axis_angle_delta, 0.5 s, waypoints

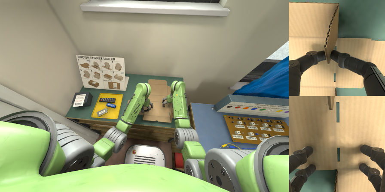R 508 -173 18, 1 0 -100, 0 100 0, 79, tips 18 -48 147, 18 48 146, -18 49 147, -18 -47 147. L 435 47 52, 0 0 -100, 0 100 0, 0, tips 19 -5 141, 18 -18 142, -18 -69 147, -18 69 147. Base. Head 6 57. Camera 97 7 765, 54 5 -84, 10 -99 0

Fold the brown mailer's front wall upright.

right position: -0.2 0.1 -0.9; rotation: -0.08 1.00 -0.01 0.4; gripper: 8.5; thumb: 0.0 0.0 -0.1; index: 0.0 0.5 0.1; middle: 0.0 -0.1 0.0; ring: 0.0 -0.1 0.1
left position: 2.9 0.0 -2.8; rotation: 0.49 -0.82 0.29 0.5; thumb: -0.1 -0.8 -0.5; index: 0.0 1.6 -0.6; middle: 0.0 0.0 0.0; ring: 0.0 -0.1 0.0
base: 0.0 0.0 0.0
head: -0.1 0.0
